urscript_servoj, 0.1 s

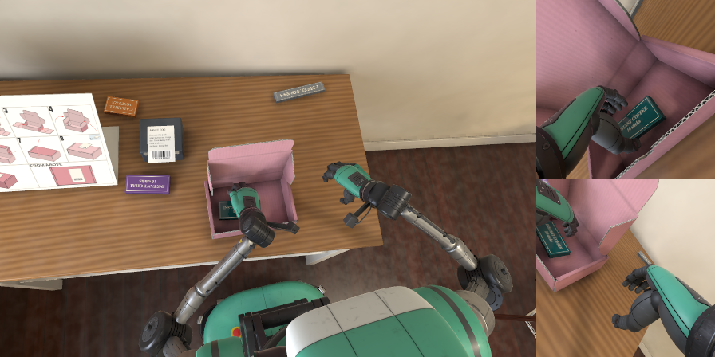R joints 21 56 -19 137 45 -78 30, 428 -181 141, 4 0 -100, 94 34 4, 57, tips 15 11 124, 21 83 126, 4 83 125, -13 83 122, -27 86 109. L joints 27 24 -46 121 1 -91 34, 450 72 44, 5 20 -98, -98 21 -1, 67, tips 15 -6 124, 21 -88 125, 4 -88 126, -13 -88 122, -28 -89 109. Torso joints 241. Base. Camera 203 191 1105, 28 -19 -94, -23 -97 13
servoj([0.3715, 0.9813, -0.3255, 2.3912, 0.7829, -1.3643, 0.5198]) # right
rq_move(103) # right
set_thumb([0.015, 0.011, 0.124]) # right
set_index([0.021, 0.083, 0.126]) # right
set_middle([0.004, 0.083, 0.125]) # right
set_ring([-0.013, 0.083, 0.122]) # right
set_little([-0.027, 0.086, 0.109]) # right
servoj([0.4738, 0.4250, -0.7984, 2.1063, 0.0161, -1.5954, 0.5898]) # left
rq_move(78) # left
set_thumb([0.015, -0.006, 0.124]) # left
set_index([0.021, -0.088, 0.125]) # left
set_middle([0.004, -0.088, 0.126]) # left
set_ring([-0.013, -0.088, 0.122]) # left
set_little([-0.028, -0.089, 0.109]) # left
set_torso([0.241])
set_base([0.000, 0.000, 0.0000])

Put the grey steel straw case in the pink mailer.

servoj([0.3702, 1.0212, -0.2193, 2.3936, 0.8241, -1.3693, 0.5601]) # right
rq_move(102) # right
set_ring([-0.013, 0.084, 0.122]) # right
set_little([-0.027, 0.085, 0.109]) # right
servoj([0.5287, 0.4209, -0.7371, 2.2148, 0.1068, -1.7285, 0.5665]) # left
rq_move(74) # left
set_thumb([0.015, -0.005, 0.124]) # left
set_middle([0.004, -0.089, 0.126]) # left
set_ring([-0.013, -0.089, 0.122]) # left
set_little([-0.027, -0.091, 0.109]) # left
set_torso([0.242])
set_base([0.000, 0.000, 0.0002])
